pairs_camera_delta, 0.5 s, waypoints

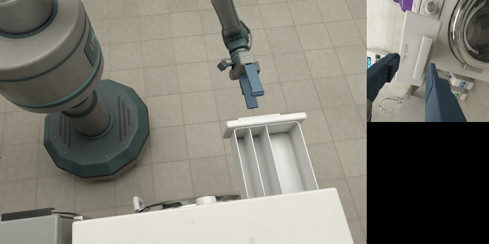R 206 -55 862, 14 92 -36, 0 36 93, 55. Camera 1519, 0 -37 -93

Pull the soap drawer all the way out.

position x=-5 y=-33 z=+13 rotation rx=+0.0 ry=+0.0 rz=+0.2
